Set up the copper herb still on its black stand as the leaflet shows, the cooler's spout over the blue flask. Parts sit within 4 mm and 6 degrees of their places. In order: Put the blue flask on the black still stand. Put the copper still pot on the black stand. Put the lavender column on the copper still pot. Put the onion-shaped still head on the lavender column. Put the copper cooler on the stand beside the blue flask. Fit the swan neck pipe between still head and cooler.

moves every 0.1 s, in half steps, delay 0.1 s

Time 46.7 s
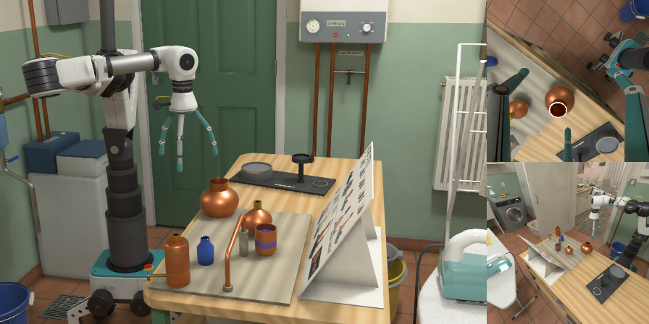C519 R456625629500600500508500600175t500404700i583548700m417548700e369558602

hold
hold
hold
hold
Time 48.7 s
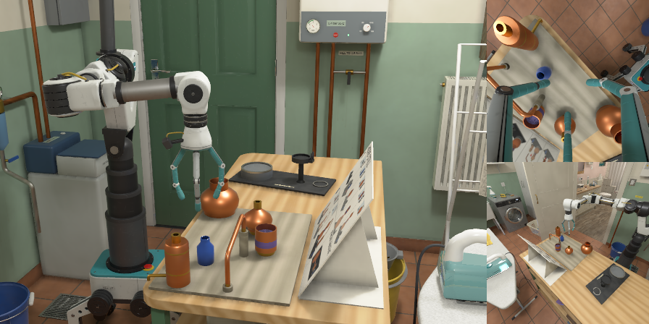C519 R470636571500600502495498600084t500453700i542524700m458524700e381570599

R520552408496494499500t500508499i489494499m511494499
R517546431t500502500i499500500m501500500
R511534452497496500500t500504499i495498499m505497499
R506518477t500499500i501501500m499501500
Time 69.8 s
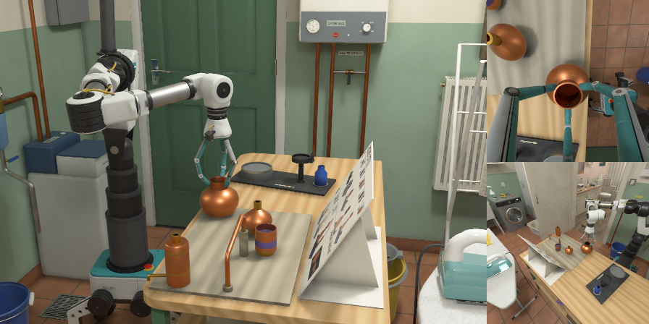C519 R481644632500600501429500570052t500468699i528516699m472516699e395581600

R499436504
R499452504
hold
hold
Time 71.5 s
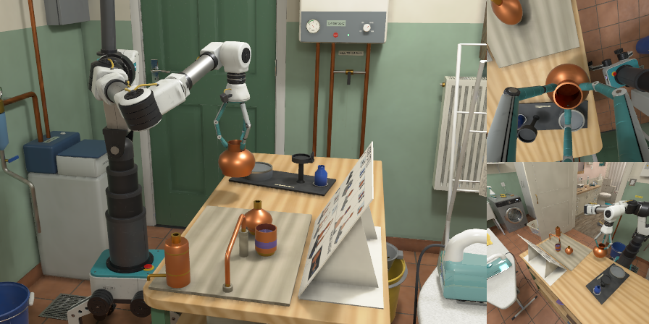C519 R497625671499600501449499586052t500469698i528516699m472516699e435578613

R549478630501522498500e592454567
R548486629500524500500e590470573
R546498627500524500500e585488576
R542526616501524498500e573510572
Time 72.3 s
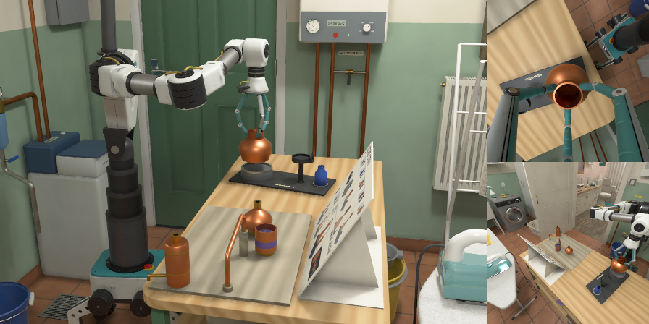C519 R512630709499600501473499596052t500469698i528516699m472516699e461575636

Rt500517496i475486492m525487492
hold
hold
R497494503
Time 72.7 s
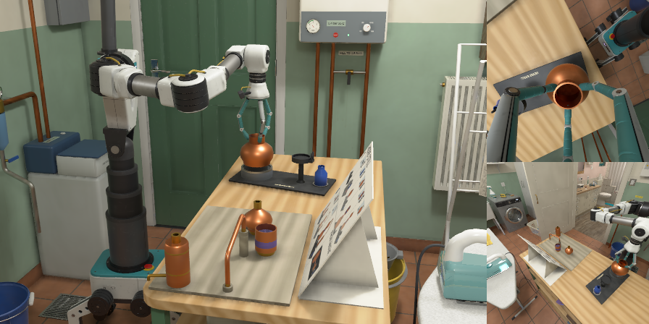C519 R513633710499600502473498596052t500469698i528516699m472517699e461576636

R497496503
R497502503500500497500
R497510503
R497516503
R497516503
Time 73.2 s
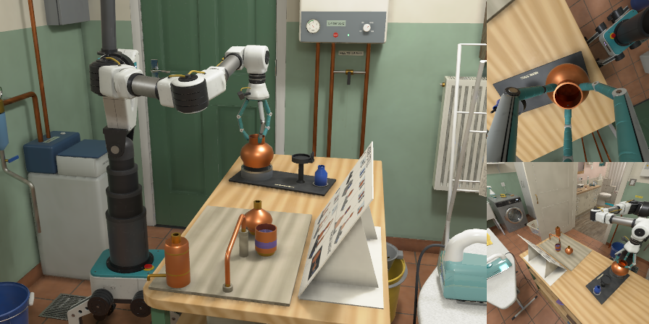C519 R513635711500600502473498596052t500469698i528516699m472517699e460577635

R497516503
R497512503
R497506503
hold
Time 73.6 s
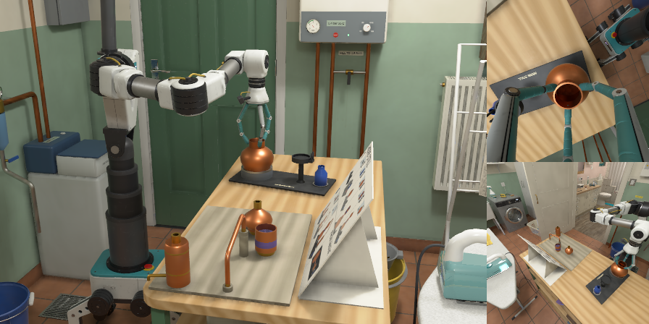C519 R513638711500600502473498596052t500469698i528516699m472517699e460579635

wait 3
R497500503t500509498i487493497m513493497
Rt500501500i500500501m500500501
Rt500499500i501500500m499500500
Rt500499500i501501500m499501500
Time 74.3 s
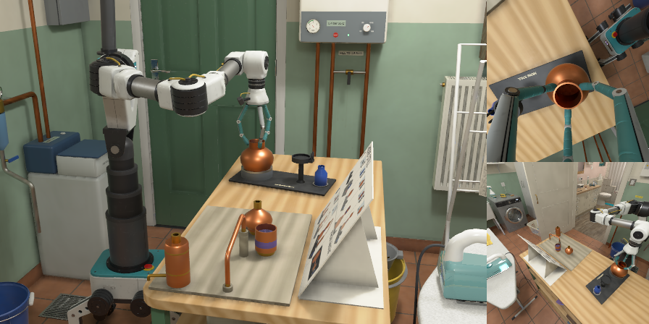C519 R513638711500600502473498596055t500467699i529517700m470517700e460579635

Rt500498500i501501500m499501500
Rt500498500i502501500m498501500
Rt500491500i507504500m493504500
Rt500490501i509505500m491505500
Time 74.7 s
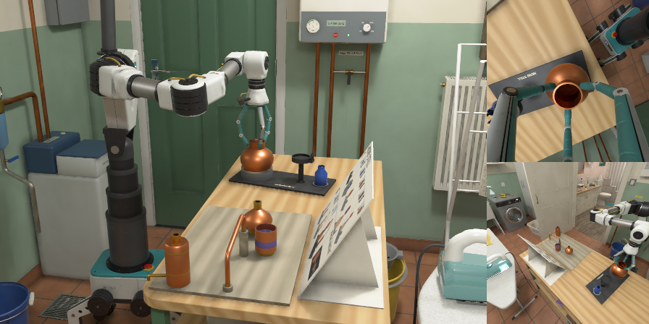C519 R513639711500600502473498596062t500463699i532519700m468519700e460579635

Rm493504500
hold
Rt500499500
hold
R497486500
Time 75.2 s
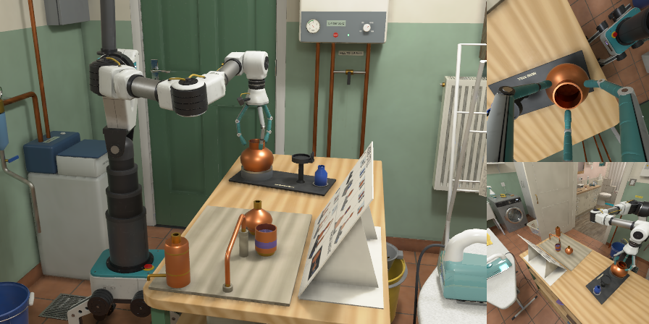C519 R513639711500600502473498596078t500455700i539523700m461523700e460579635

R498470499
R500448484498504499500
R501432457498510499500
R501430426500516500500
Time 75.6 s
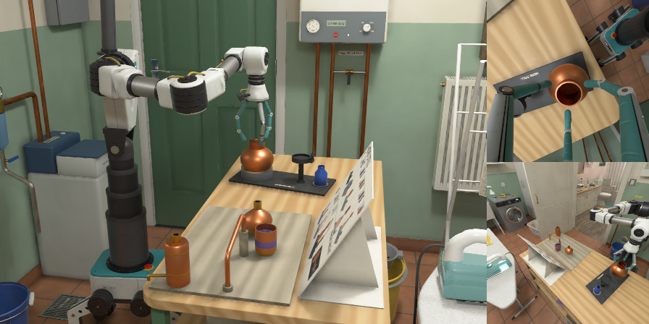C519 R513632708501600501475499597078t500455700i539523700m461523700e459576634

R499440399500520500500e449470443
R500458382499520502500
R501478375499520502500
R502492373499520502500
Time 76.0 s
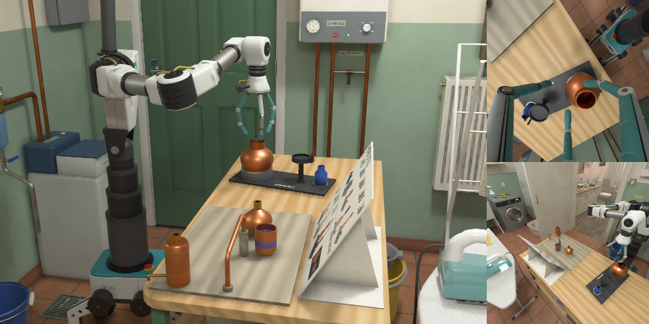C519 R513624689500600501487499599078t500455700i539523700m461523700e450572624

R501500372499522502500
R501502372497522500500
R502502370498520499500
R501502372498520499500e443500462
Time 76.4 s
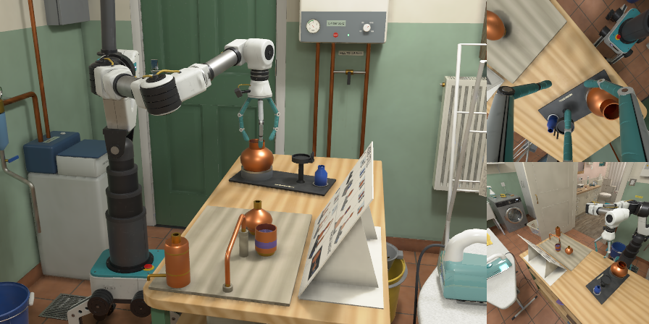C519 R514625666500600501500499600078t500455700i539523700m461523700e439574616

R501502372498520499500e445498466
R501500372497522500500e453498472
R502500373497520500500e459502477
R502502370497520500500e464502481
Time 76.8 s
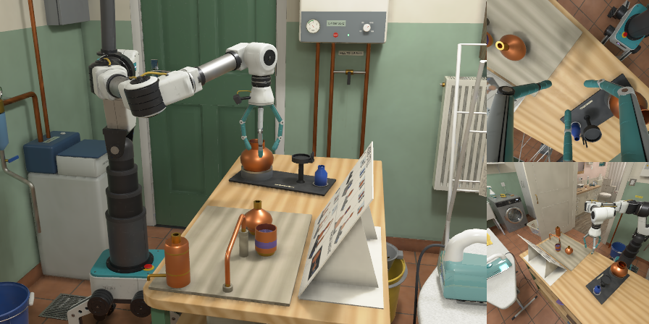C519 R514625644500600501512499599078t500455700i539523700m461523700e431573611

R502502370498520499500
R501502372498522499500
R501502372498522499500
R502508373497522500500
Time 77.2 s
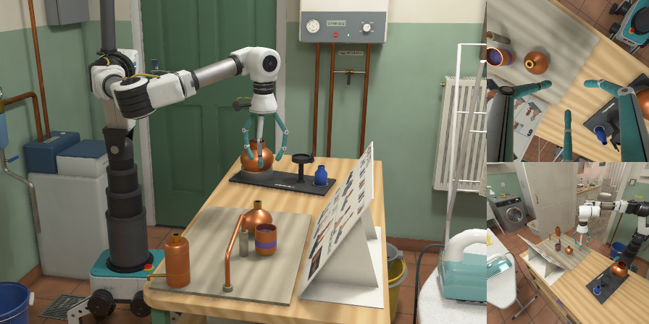C519 R515626621500600501524499597078t500455700i539523700m461523700e425574608

R502516373497520500500
R500528382497520500500
R501540390498520499500e504508501
R499544412498518499500e502508501
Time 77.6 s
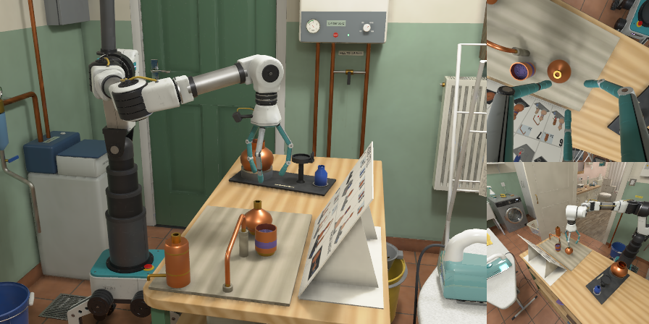C519 R515630602500600501534500594078t500455700i539523700m461523700e425575608

R499538435498514499500
R499524463
R498512483
hold
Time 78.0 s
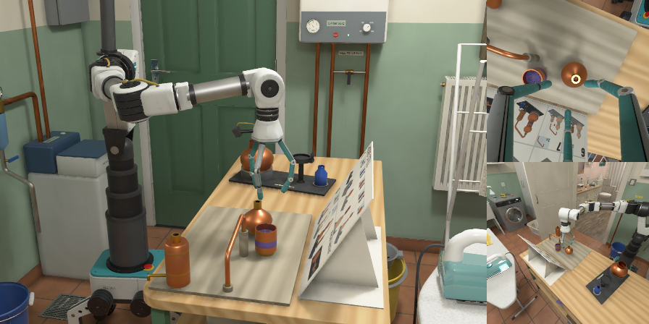C519 R516637590500600501542500591078t500455700i539523700m461523700e425576608

hold
hold
hold
B500492500
B500478500
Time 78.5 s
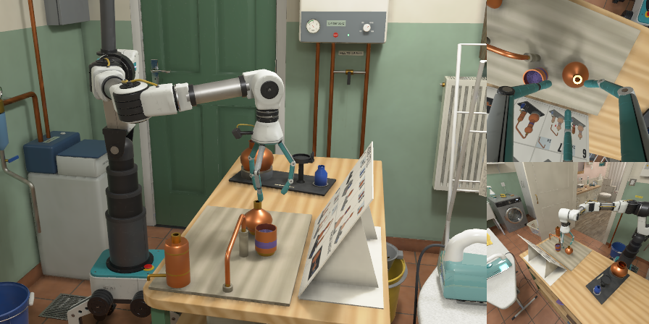C519 R516637590500600500542500591078t500455700i539523700m461523700e425576607

B500463500
B500454500
B500452501
R498500493500500500500 B500459501
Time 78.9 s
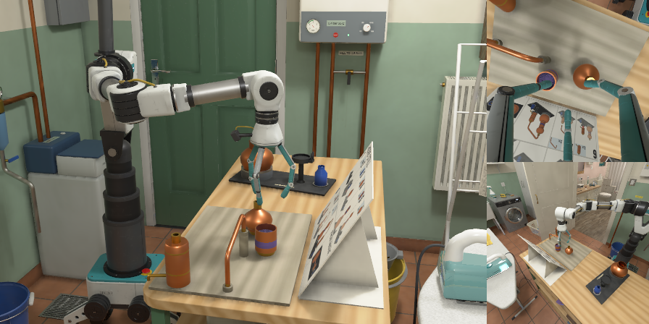C519 R515637575500600500542500591078t500455700i539523700m461523700e424576590

R499494504 B500472500
hold
hold
hold
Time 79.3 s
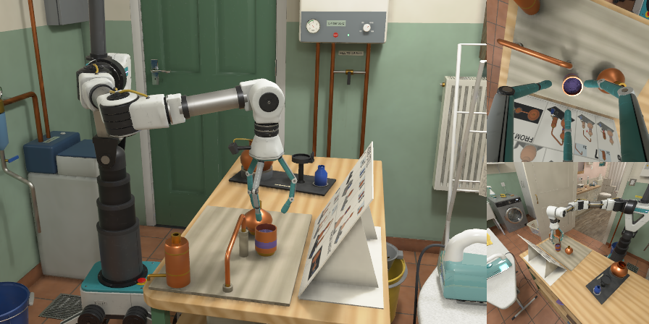C519 R514638562500600501542499591078t500455700i539523700m461523700e423576582

R499490514
hold
hold
hold
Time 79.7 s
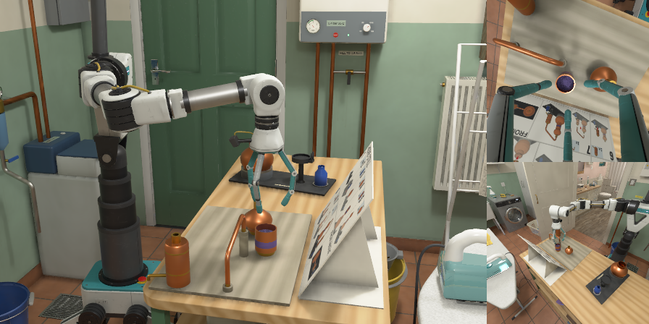C519 R514636567500600499541501591078t500455700i539523700m461523700e423576583

hold
hold
hold
hold
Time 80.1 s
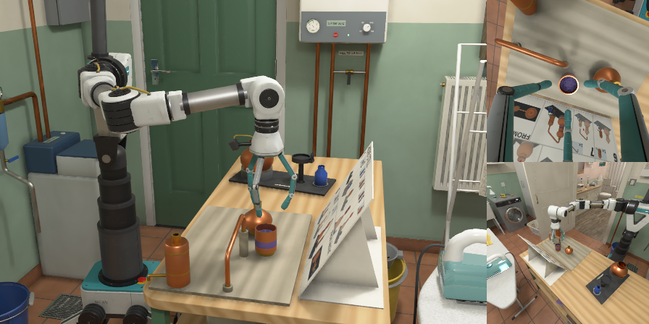C519 R514637565500600500542500591078t500455700i539523700m461523700e423576583

hold
hold
R497490503
hold
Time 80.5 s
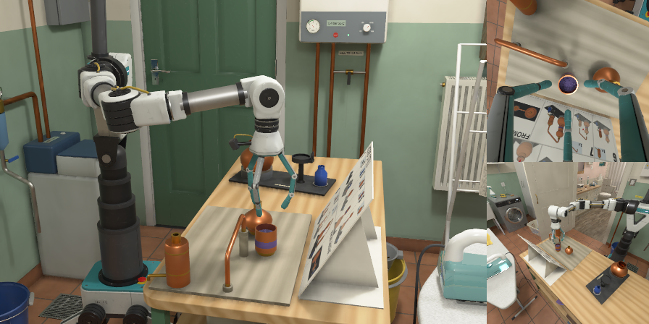C519 R514637565500600500541500591078t500455700i539523700m461523700e423576583

R497516503
R496548502
R496560502
R496550502
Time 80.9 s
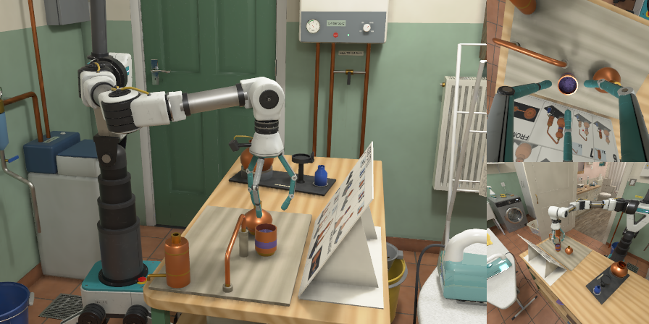C519 R514641566500600500541500591078t500455700i539523700m461523700e423578583

R497526503
R497510503
hold
hold
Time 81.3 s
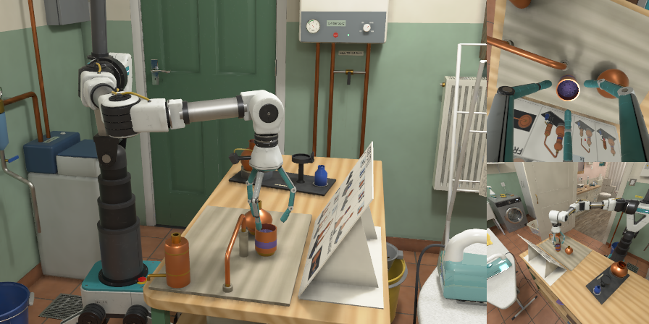C519 R514646566500600500542500591078t500455700i539523700m461523700e422579583

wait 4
R496496502
hold
hold
hold
R500508503
R500522503
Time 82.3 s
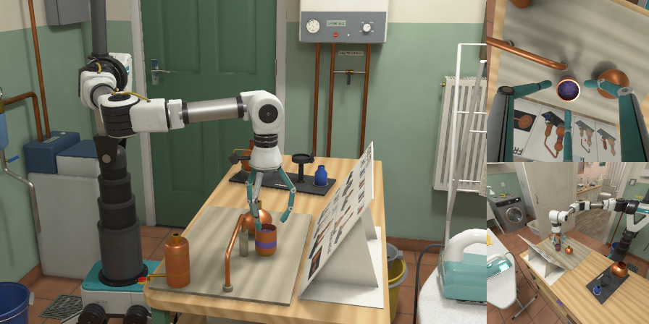C519 R514646565500600500541500591078t500455700i539523700m461523700e422579583

R500536503
R499542504
R497540503
R497532503
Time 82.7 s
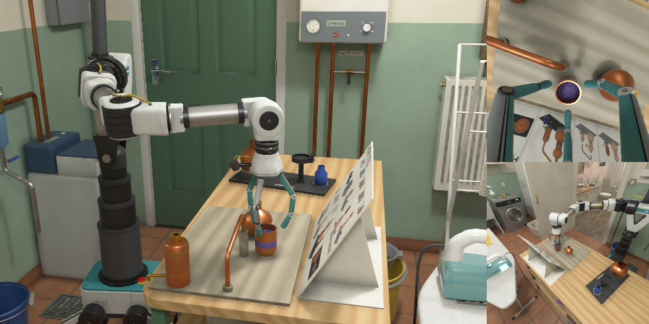C519 R514653566500600500541500591078t500455700i539523700m461523700e422581583

hold
R497506503
hold
hold
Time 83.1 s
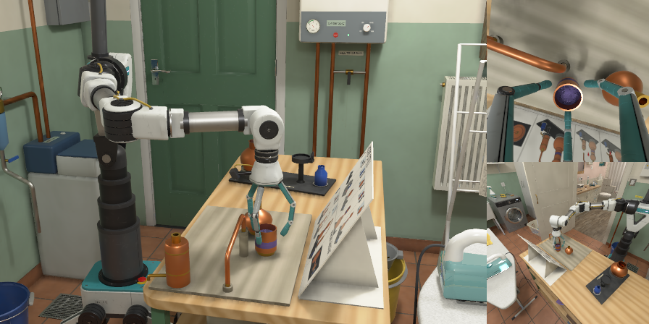C519 R514656566500600500541500591078t500455700i539523700m461523700e422582583

Rt500505500i496497500m504497500
hold
Rt500505500i496498500m504497500
Rt500505500i495498500m505498500
Rt500505500i495498500m505498500
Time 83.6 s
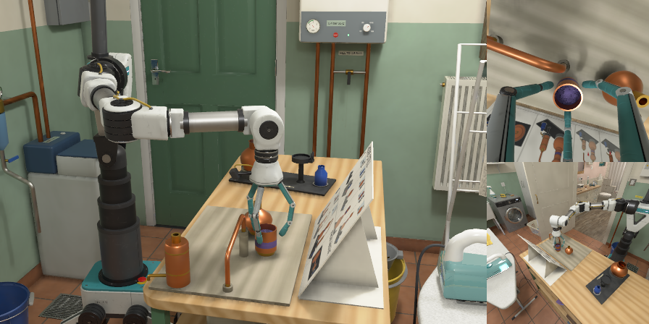C519 R514656566500600500541500591069t500460700i536520700m465520700e422582583

Rt500505500i495497500m505498500
Rt500505500i495497500m504497500
Rt500505500i495497500m504497500
Rt500505500i495497500m505497500
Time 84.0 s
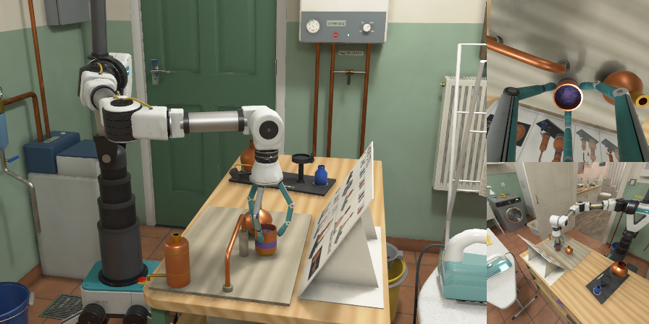C519 R514656566500600500541500591054t500467700i529517700m471517700e422582583

Rt500505499i494496499m506497499
Rt500512497i485491496m515491496
Rt500519494i476486492m524486492
R497490503t500520494i474485491m525485491
R497480503t500519495
R499462502
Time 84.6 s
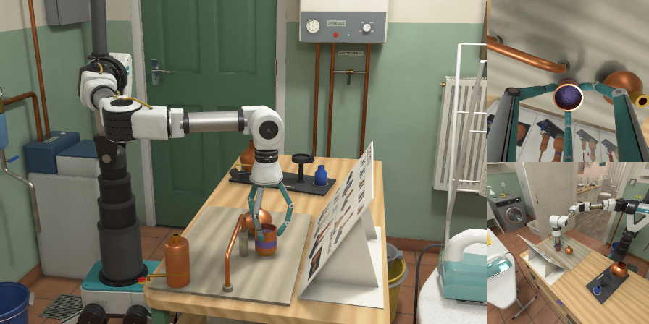C519 R514656566500600500541500591051t500469699i528517700m472517699e422582583

R497444503
R497436503
R497440503e503480503
R497456503
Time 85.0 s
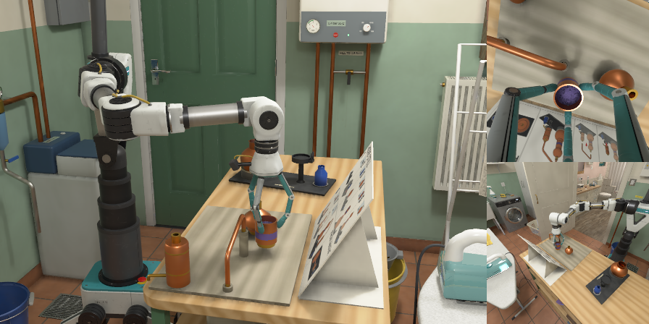C519 R514649566500600500542500591051t500469699i528517700m472517699e422580583

R497474503
hold
hold
hold
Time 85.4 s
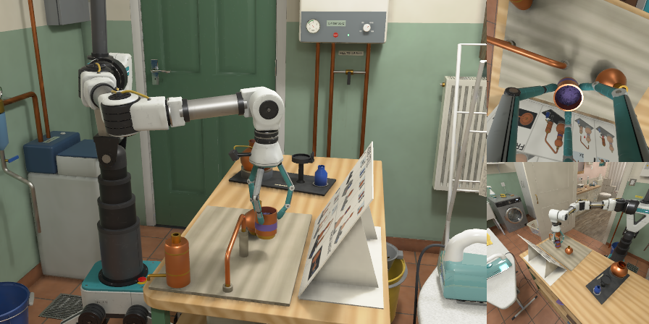C519 R514644566500600500541500591051t500469699i528517700m472517699e423578583

R497478510500506500500
R497458523500512500500
R498430547501520498500
R496416569501528498500
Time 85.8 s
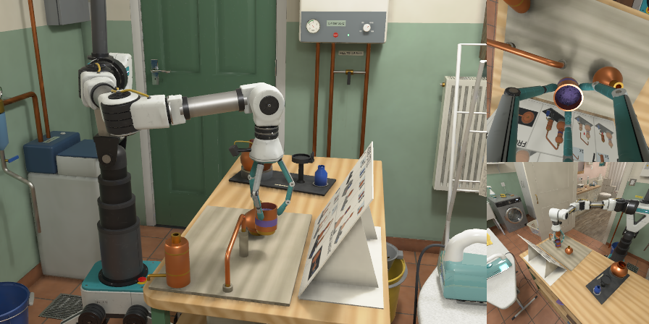C519 R514639569500600500547500588051t500469699i528517699m472517699e422577583

R495414591500534500500
R497422608500536500500
R497440624500536500500e511484506
R497454631500536500500
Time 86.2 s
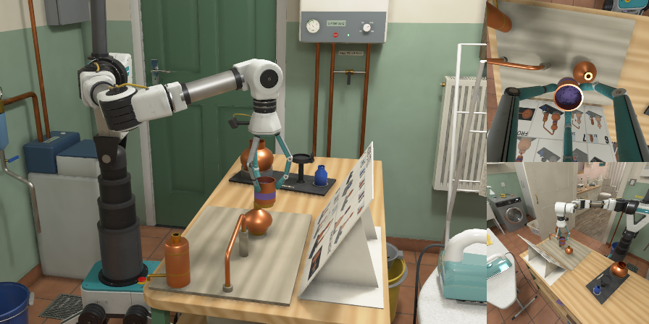C519 R514626585501600499564500577051t500469699i528517699m472517699e423574583

R494466634500536500500
R496472636502534501500
R497474637503534500500
R497474637503534500500e536490519
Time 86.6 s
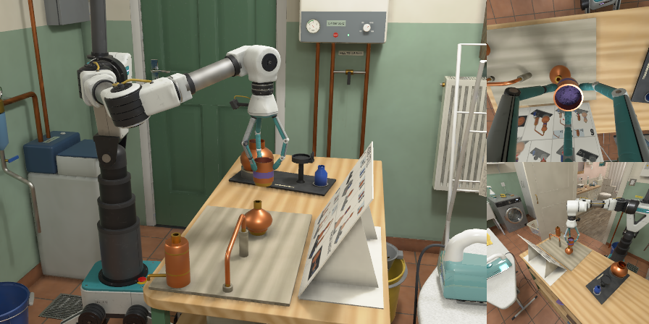C519 R514621608501600499578500562051t500469699i528517699m472517699e427573585

R494474637501534498500
R494474637501534498500
R494474637502534501500
R497474637503534500500e549474535
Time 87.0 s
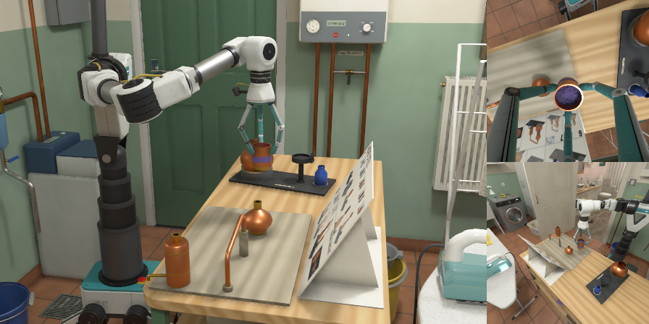C519 R513617632502600499589499545051t500469699i528517699m472517699e435570590

R496474638503534500500e551464539
R494474637501534498500e551464542
R494476637502534501500e556474548
R497476637502534501500e560476556
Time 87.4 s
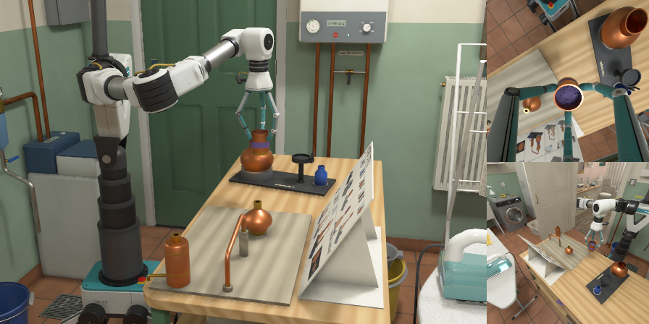C519 R513614655501600499597499526051t500469699i528517699m472517699e445565597

R497472637503534500500e557470559
R494474637501534498500e552452566
R496476636501534498500e548452567
R496476636501534498500e552452578
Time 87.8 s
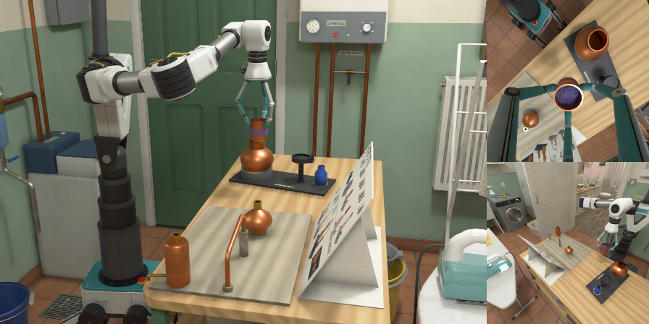C519 R513609678502600500600498506051t500469699i528517699m472517699e455557609

R493488636501534498500e553470581
R495500633503536500500
R497526621503534500500
R497548606503532500500
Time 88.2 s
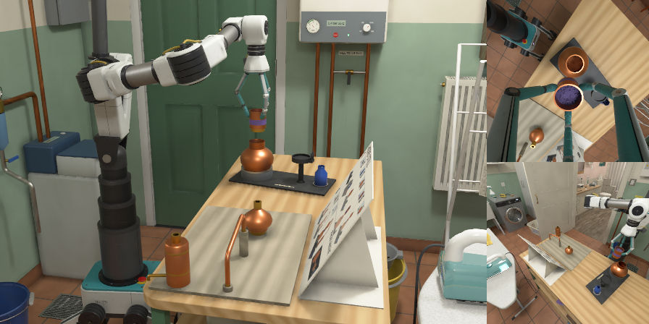C519 R513609701502600500599498485051t500469699i528517699m472517699e464553624

R498554573500522500500
R498546544500514500500
R496528517
R495512506501502498500t500517496i475484491m526486491
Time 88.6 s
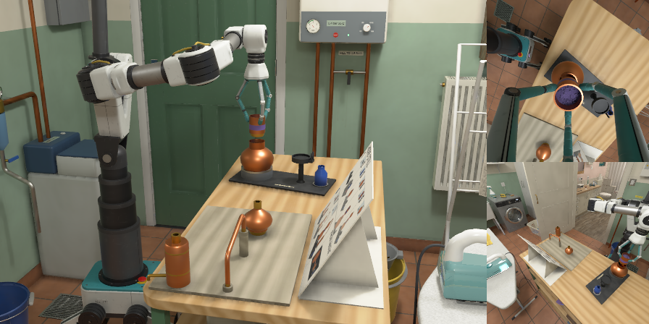C519 R513618711501600500597499474051t500469699i528517699m472517699e469556630

hold
hold
hold
R499502504m524485492
R499510504501500498500
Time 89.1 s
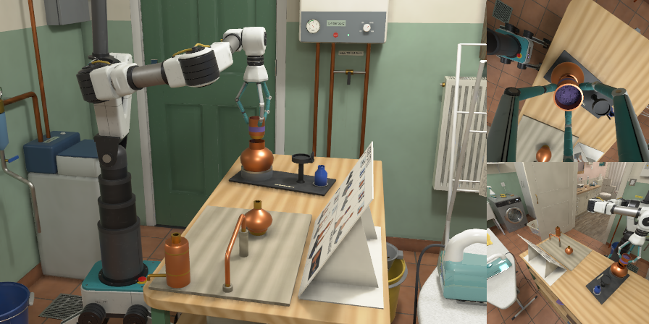C519 R512619711502600500597498474051t500469699i528516699m473517699e469556630

R499516504
R499516502
R497514500
R497514503
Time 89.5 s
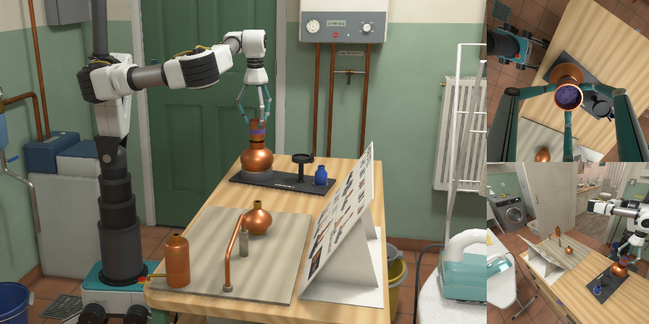C519 R513622711502600501597498474051t500468699i528516699m473516699e469558629

R497514503
R497514503
hold
hold
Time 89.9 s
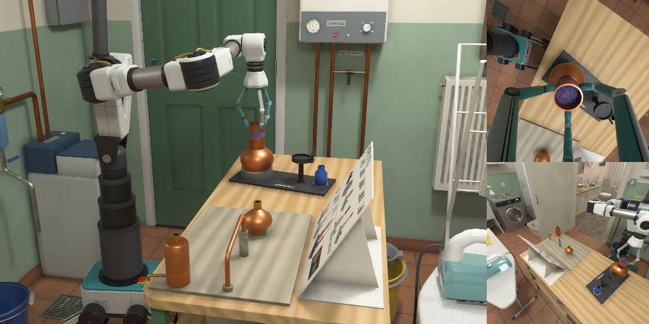C519 R513624711502600501597498474051t500468699i528516699m473516699e469560629

hold
hold
R499498502
hold
R499500502i474486491
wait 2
